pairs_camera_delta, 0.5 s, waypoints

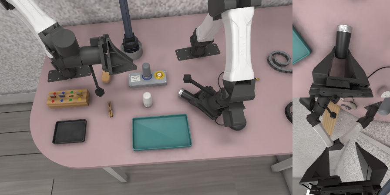R -48 -105 633, 98 -16 16, -21 -41 89, 75. L 185 5 785, -25 22 94, 61 -72 33, 32. Camera 710, -7 -50 -87

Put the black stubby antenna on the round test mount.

R: position x=+0 y=+0 z=+0 | L: position x=+1 y=-4 z=-7 rotation rx=-0.2 ry=+5.7 rz=-2.8 grip=-4
